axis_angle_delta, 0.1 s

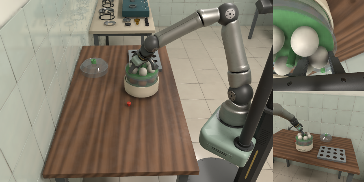R 566 173 157, 53 -5 -85, 10 100 0, 43. Base. Camera -155 1086 872, 49 -64 -60, -79 -61 0

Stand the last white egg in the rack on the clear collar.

position: 0.0 0.0 -0.2; gripper: 5.1
base: 0.0 0.0 0.0
